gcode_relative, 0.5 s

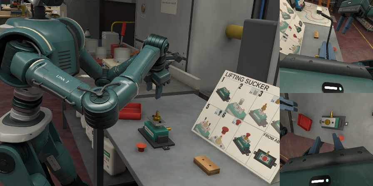R 446 -43 224, 2 48 -88, 63 -69 -37, 40. L 477 106 236, 24 -91 -35, -97 -26 1, 4. Base. Camera 417 -1061 547, -2 95 -31, 100 4 5

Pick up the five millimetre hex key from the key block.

T1 G91 G1 X23.4 Y36.4 Z78.8 A10.6 B6.5 C6.8 S40.0
T2 G91 G1 X0.1 Y-2.5 Z-0.7 A0.0 B0.0 C0.0 S0.3
